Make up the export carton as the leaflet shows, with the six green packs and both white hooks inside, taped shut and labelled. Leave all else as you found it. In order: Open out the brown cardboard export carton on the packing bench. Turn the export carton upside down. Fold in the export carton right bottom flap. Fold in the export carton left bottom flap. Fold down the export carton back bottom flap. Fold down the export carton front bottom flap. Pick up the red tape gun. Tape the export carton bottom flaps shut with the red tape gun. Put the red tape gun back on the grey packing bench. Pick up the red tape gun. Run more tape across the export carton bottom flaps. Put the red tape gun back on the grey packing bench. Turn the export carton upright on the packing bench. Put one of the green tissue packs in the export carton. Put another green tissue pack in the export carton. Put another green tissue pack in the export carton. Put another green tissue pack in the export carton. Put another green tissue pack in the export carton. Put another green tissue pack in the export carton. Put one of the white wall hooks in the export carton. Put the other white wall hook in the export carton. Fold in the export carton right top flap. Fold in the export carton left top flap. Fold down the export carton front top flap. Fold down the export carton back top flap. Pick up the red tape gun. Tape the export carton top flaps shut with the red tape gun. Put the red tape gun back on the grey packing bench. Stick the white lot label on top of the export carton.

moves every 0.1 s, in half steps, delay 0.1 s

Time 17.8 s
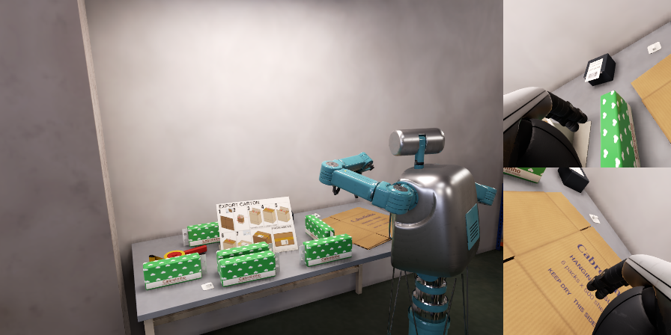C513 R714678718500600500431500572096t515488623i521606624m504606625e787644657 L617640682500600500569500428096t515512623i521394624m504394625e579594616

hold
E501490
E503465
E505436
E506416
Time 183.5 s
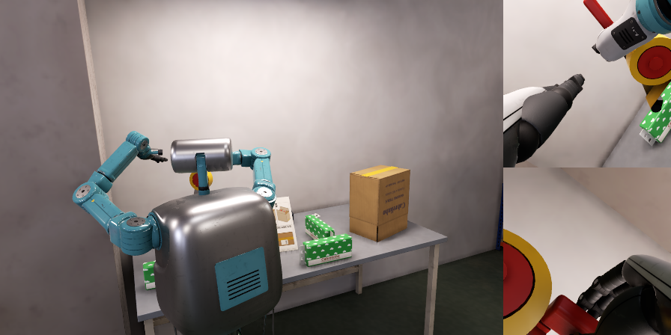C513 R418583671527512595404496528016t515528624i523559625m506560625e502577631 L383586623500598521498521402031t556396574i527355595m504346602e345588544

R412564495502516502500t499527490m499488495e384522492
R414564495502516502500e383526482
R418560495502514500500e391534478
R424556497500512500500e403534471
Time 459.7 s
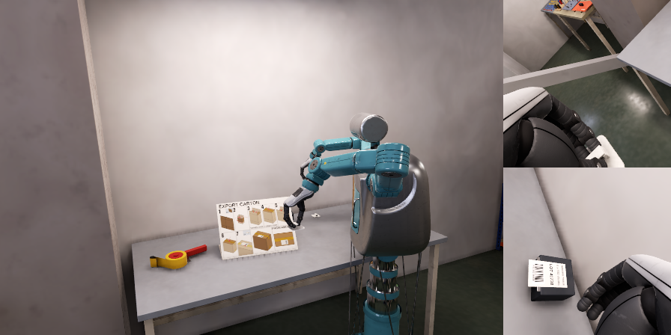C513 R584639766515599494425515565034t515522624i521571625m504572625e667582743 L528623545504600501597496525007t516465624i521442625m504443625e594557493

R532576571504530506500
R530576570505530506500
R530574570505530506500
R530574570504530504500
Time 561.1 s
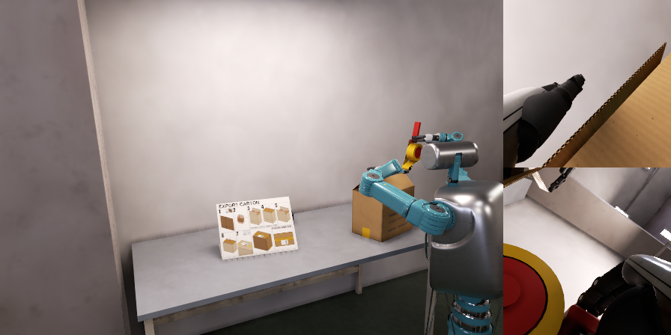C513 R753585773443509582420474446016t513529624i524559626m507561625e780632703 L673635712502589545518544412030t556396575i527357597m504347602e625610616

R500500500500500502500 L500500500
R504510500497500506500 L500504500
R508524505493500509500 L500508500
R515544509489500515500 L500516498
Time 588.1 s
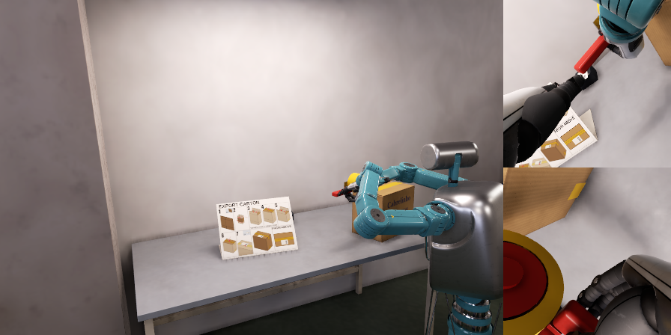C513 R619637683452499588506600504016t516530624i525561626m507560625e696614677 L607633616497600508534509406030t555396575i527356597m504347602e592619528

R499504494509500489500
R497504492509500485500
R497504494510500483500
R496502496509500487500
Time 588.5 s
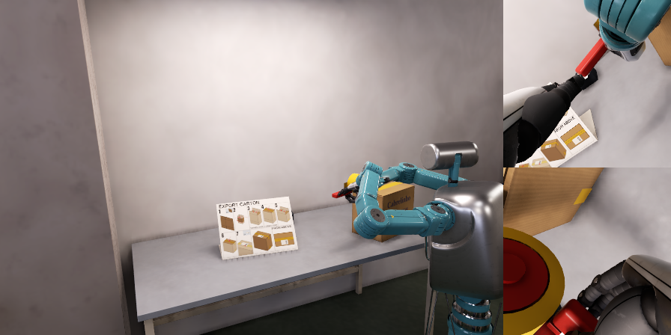C513 R619638682452499587513599509016t517530624i525562626m507560624e694614675 L607633616497600508534509406030t555396575i527356597m504347602e592619528

R498500498507500491500i496483494m499491496
R500498498505500494500
hold
hold
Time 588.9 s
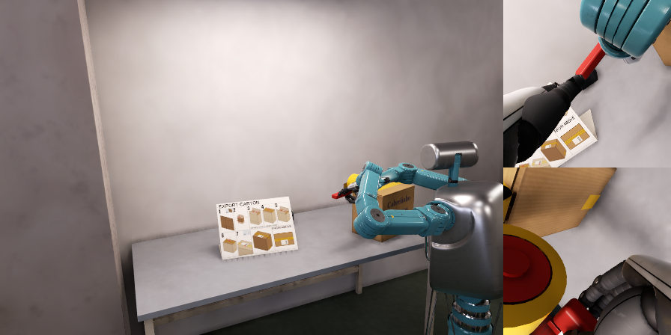C513 R618638681451498587520597513016t518530624i523563626m506560624e692613672 L607633616497600508534509406030t555396575i527356597m504347602e592619528

Rt495521493m500492497
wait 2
R500496500
R500494500
R500492500t494521492
R500490500
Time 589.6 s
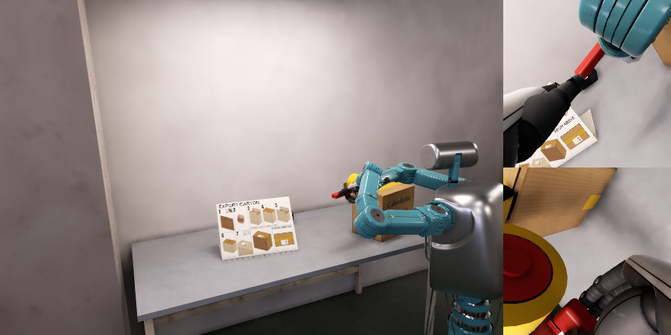C513 R618638681451498587520597513016t518530624i523563626m507559625e692613672 L607633616497600508534509406030t555396575i527356597m504347602e592619528

R500490500
hold
R500496498
R500496498502500498500t492521492
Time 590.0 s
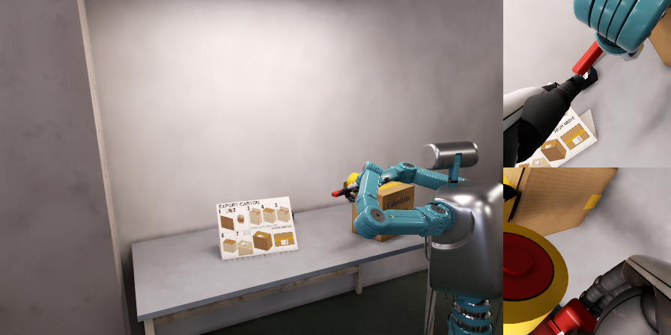C513 R618636682451498587520597513016t518530624i523563626m507559625e692612672 L607633616497600509534509406030t555396575i527356597m504347602e592619528

hold
hold
hold
R498500498502500496500
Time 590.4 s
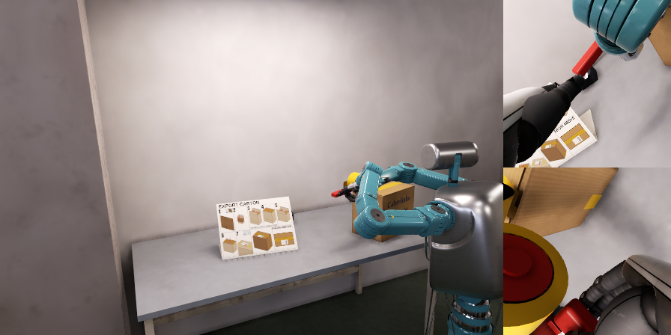C513 R618636681451498587520597514016t517530624i523563626m507560625e692612672 L607633616497600509534509406030t555396575i527356597m504347602e592619528

R494502495
R491504493502500496500
R489506491502500496500
R487508491502500496500
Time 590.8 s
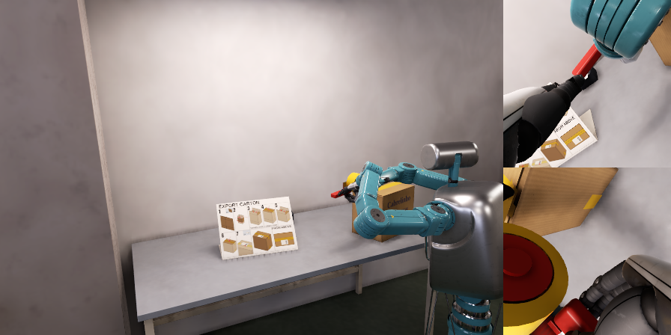C513 R617637681451498587521597514016t517530624i523563626m507560625e691613670 L607633616497600508534509406030t555396575i527356597m504347602e592619528

R487510489503500494500t492521492
R489514491505500494500
R491516493
R492516495504500496500
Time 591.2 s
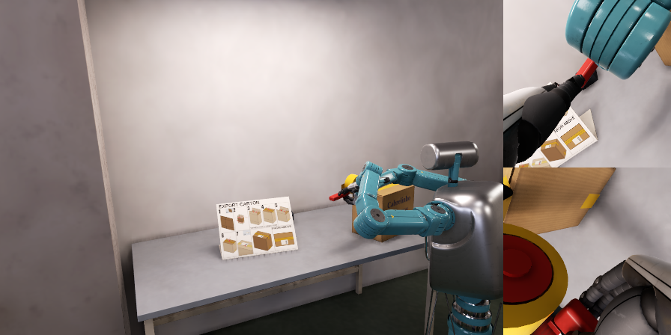C513 R614639678451498587524596516016t516530624i523563626m507560625e689614666 L607633616497600508534509406030t555396575i527356597m504347602e592619528

R492514495503500494500
R494510495
R496506498
R498504498502500498500t492520492i499483494
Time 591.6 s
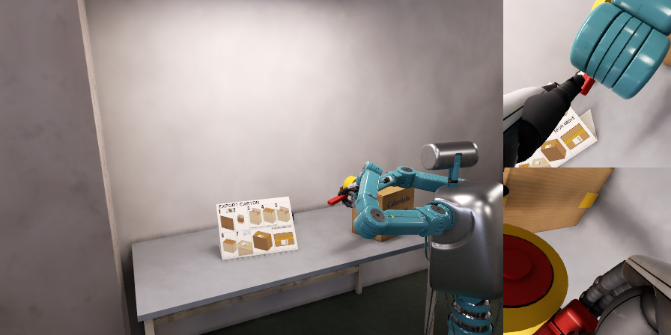C513 R613642678452498587525595517016t516530624i523563626m507560625e687616664 L607633616497600508534509406030t555396575i527356597m504347602e592619528

hold
hold
hold
R502500500t496521493i497486495
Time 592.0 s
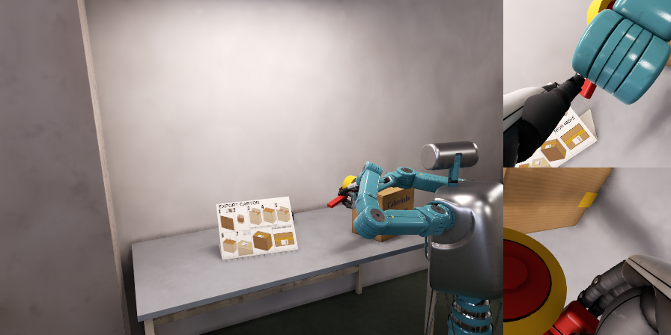C513 R612643677452497587526595517016t513530624i525561626m507561625e687617663 L607633616497600508534509406030t555396575i527356597m504347602e592619528

R502504500
R500512500t499520493m499489495
R500516498
R500518498
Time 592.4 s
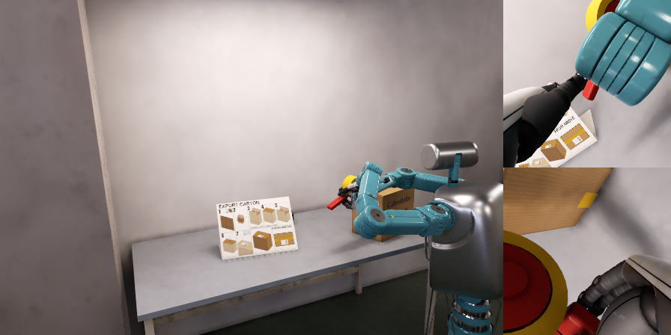C513 R613645677452497587526595517016t511530623i524561626m507561625e687618664 L607633616497600509534509406030t555396575i527356597m504347602e592619528

R500520498t500520493
R498522500e498526502
R498522500e500530504
R500520500e500520502
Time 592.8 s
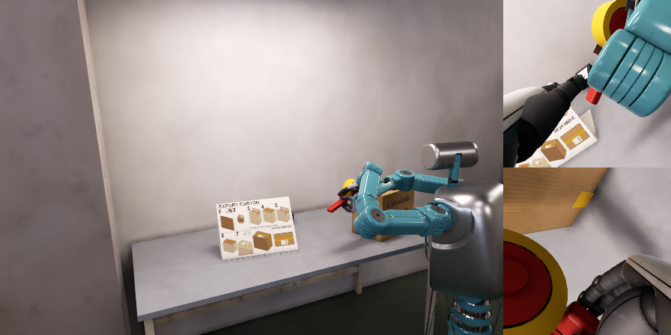C513 R612649677452497587526595517016t512530624i524561626m507561625e686621664 L607633616497600509534509406030t555396575i527356597m504347602e592619528

R500520500
R500520498
R502518498
R502516500t499521493i497484494e502524504
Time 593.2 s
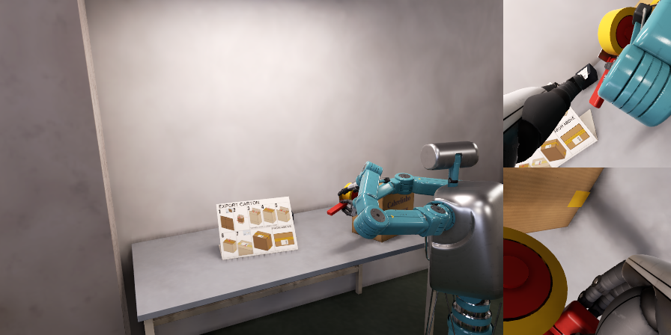C513 R612654677452497587526595517016t513530624i524561626m507561625e686625664 L607633616497600509534509406030t555396575i527356597m504347602e592619528

R504514502
R504510502
R502504502
hold
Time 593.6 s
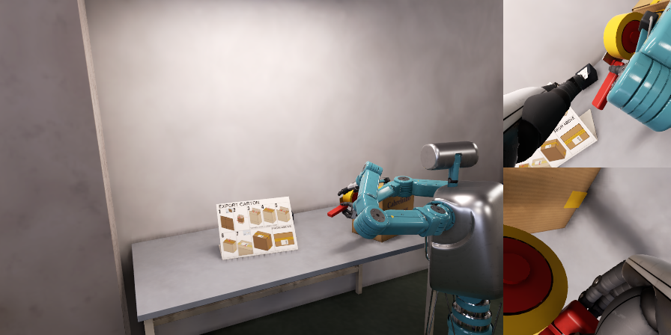C513 R613657678452497588526595517016t514530624i524562626m506560625e686629665 L607634616497600508534509406030t555396575i527356597m504347602e592619528

hold
hold
R502500500
R502502500
R504502500
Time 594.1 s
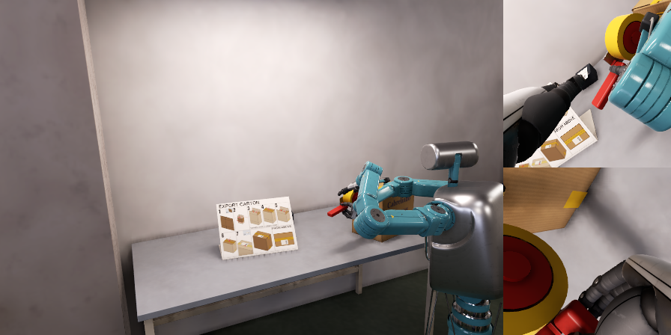C513 R613658678452497587526595517016t515529624i523562626m506560625e686629665 L607633616497600509534509406030t555396575i527356597m504347602e592619528

R506502503
R510502505
R509502507
R509500507
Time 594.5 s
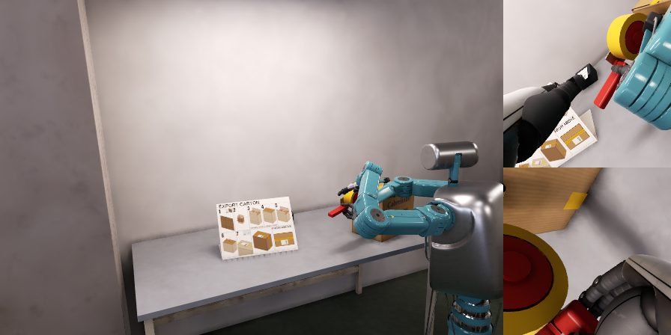C513 R614658678452497587526595517016t515529624i523562626m506560625e687630667 L607633616497600509534509406030t555396575i527356597m504347602e592619528

R511500507
R511498509
R509498509
hold
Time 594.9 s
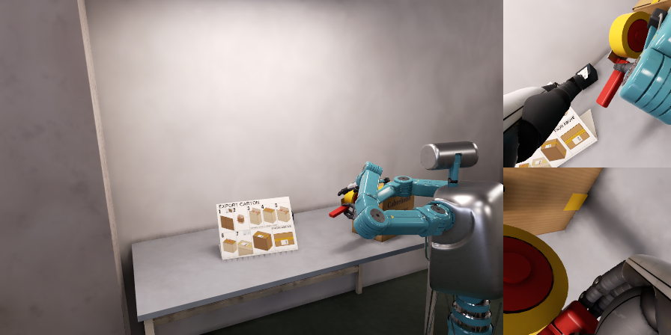C513 R615659679451497587525595517016t514529624i523562626m506560625e688630669 L607634616497600509534509406030t555396575i527356597m504347602e592619528

hold
R502494502500500500500
R500490502498500504500t499521493
R496484504493502509500
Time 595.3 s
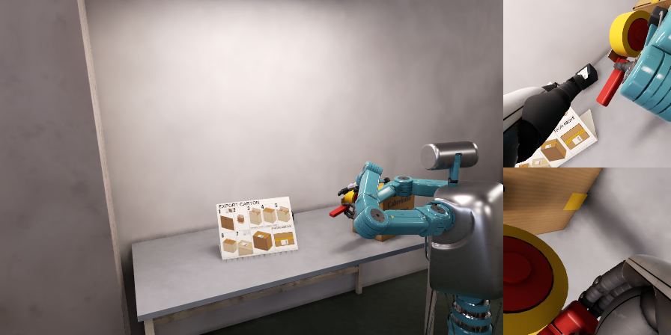C513 R616658679451497587525595517016t514529624i523562626m506560625e688630669 L607634616497600509534509406030t555396575i527356597m504347602e592619528

R494478503491502513500
R492474501490502517500
R492474501490500519500
R498476504486500521500i498483494m499493497
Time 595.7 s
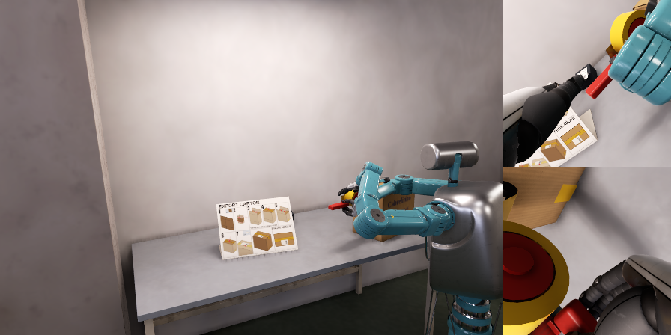C513 R614654680453498588513599509016t517529624i523562626m506559624e689628671 L607633616497600509534509406030t555396575i527356597m504347602e592619528

R503478506484500523500
R511480509483500527500e527490537
R515480509483500529500e534482541
R517482512483500529500e538476542
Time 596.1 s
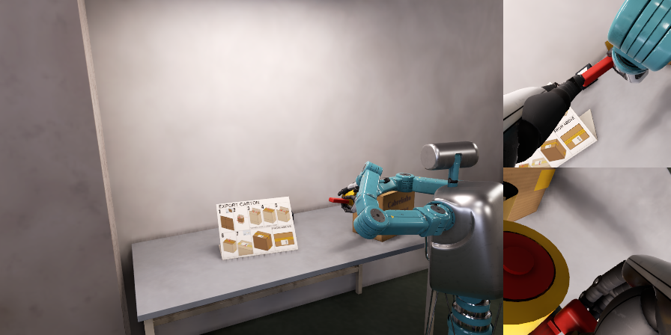C513 R615650682453501588494600496017t517529624i523562626m506559625e693627677 L607634616497600509534509406030t555396575i527356597m504347602e592619528

R517482512483500527500t495522493e537478538
R513478507484500525500e531486531
R506468503486500523500e524492522
R498452498488500517500e515488511
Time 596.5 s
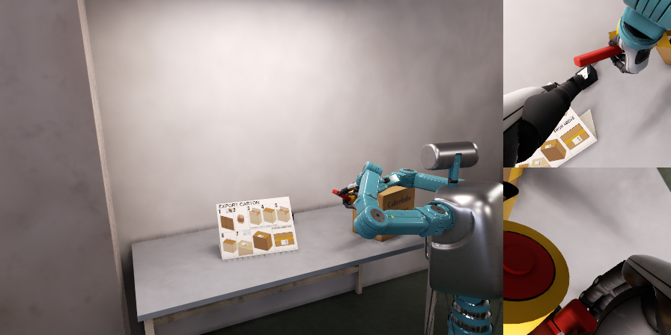C513 R618646683452502588473595483016t517529624i523563626m506559625e701623685 L607634616497600508534509406030t555396575i527356597m504347602e592619528

R492440495491500513500t494521492e508480503
R494430497491500513500e506474501
R500424500491500515500e510470503
R511418507490500517500e519470510
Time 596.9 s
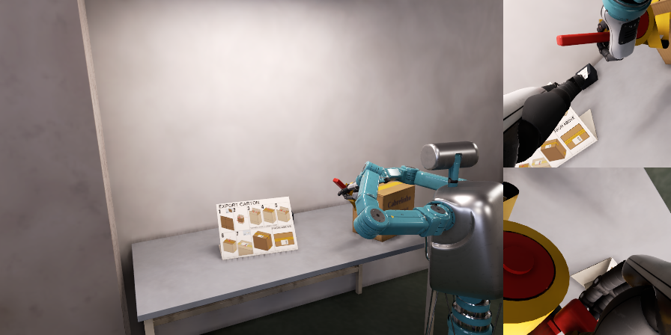C513 R617633683452504587462589474016t517529624i524563626m506559625e703620686 L607634616497600508534509406030t555396575i527356597m504347602e592619528

R523414512490500519500e529472517
R531412517488500521500t493521493e536474522
R532410521486500521500e536472520
R532410521486500521500
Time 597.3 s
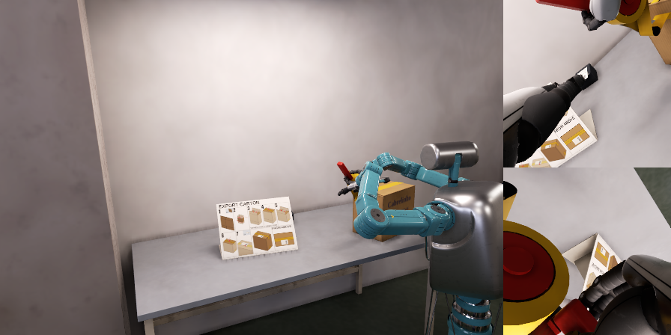C513 R622614686451505587449579466016t516529624i524562626m506559625e708614690 L607633616497600509534509406030t555396575i527356597m504347602e592619528

R534408521488500523500
R536412522488500521500
R540420524488500519500
R547438531491502515500
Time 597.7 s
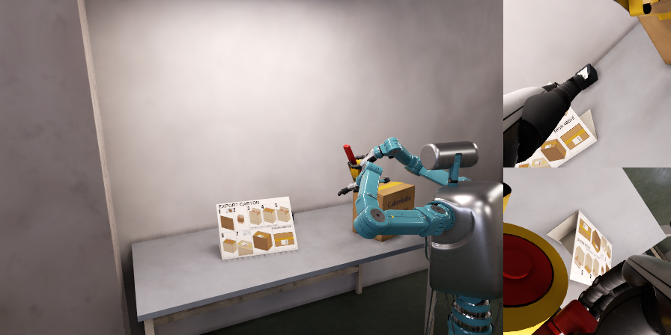C513 R630596691450507586437566458017t515529624i524562626m506559625e716609694 L607633616497600509534509406030t555396575i527356597m504347602e592619528

R557456538495502510500
R566474542497500506500
R572486545
R570494545
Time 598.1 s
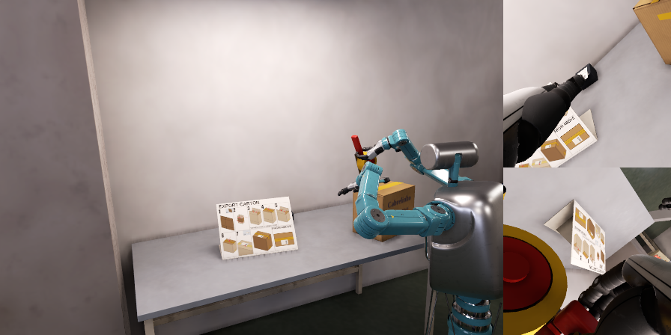C513 R643588699449507586432558455016t515529624i524562626m506560625e726608699 L607633616497600509534509406030t555396575i527356597m504347602e592619528

R562494540
R547494531500500500500
R532496521
R515498509
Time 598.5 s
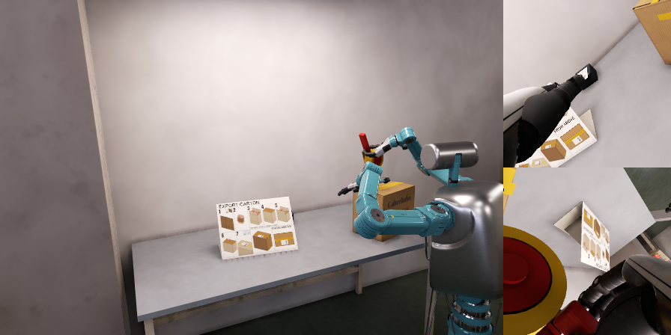C513 R655587707449507586432558455016t514529624i524561626m506560625e738612703 L607633616497600509534509406030t555396575i527356597m504347602e592619528

hold
hold
hold
R500506500t496524491i498483493m500491496
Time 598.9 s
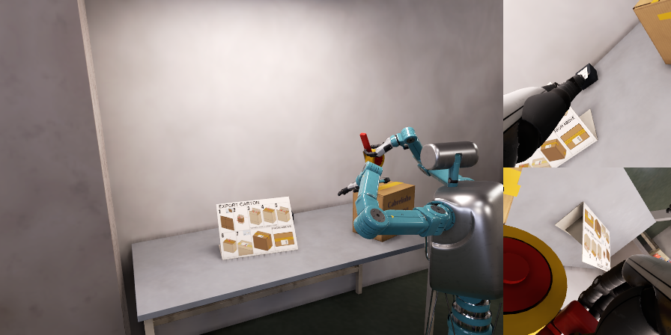C513 R656586708449507586432558455016t514529624i524561626m506560625e740612704 L607633616497600509534509406030t555396575i527356597m504347602e592619528

R502516500502500496500t496526490i497482493
R504530500505500492500i497482493m500490496
R504540502505500492500
R504544502503500494500
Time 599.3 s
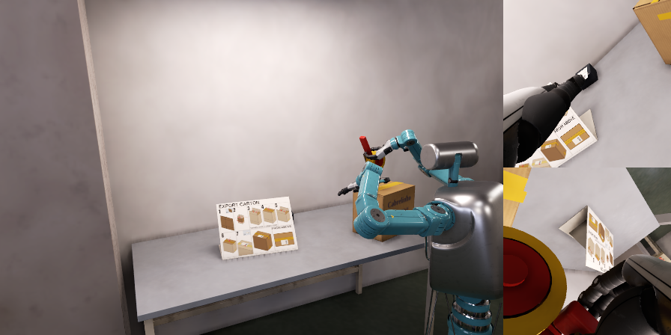C513 R656591708449507586433560456016t514529624i524561626m506560625e741614704 L607633616497600509534509406030t555396575i527356597m504347602e592619528

R504542502
R506534503498500504500
R506522503493500511500
R504512500488500517500t498526490m499490495
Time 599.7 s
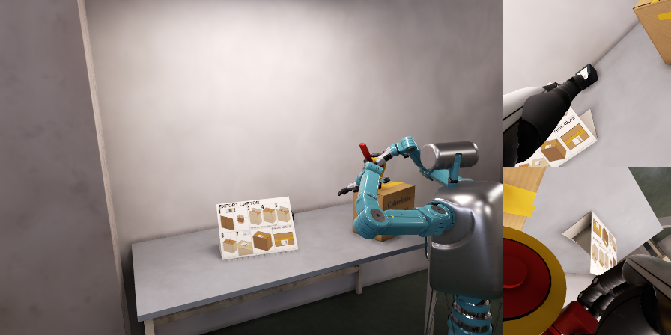C513 R657600709449507586432559455016t514529624i525561626m507560625e744620706 L607633616497600509534509406030t555396575i527356597m504347602e592619528

R500508500486500523500
R500506500484500525500
R500506500484500525500
R500504500488500519500t504526491m499487494
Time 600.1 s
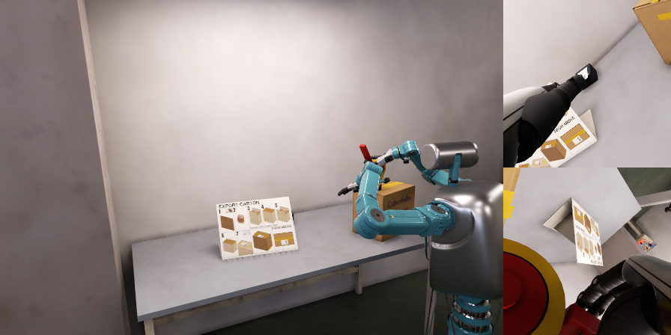C513 R657601709448508585424541450015t509530624i525559625m507561625e748626707 L607633616497600509534509406030t555396575i527356597m504347602e592619528

R500502500493500511500
R500500500495500506500t507526491i496486494
Re508500501
Rt509526491
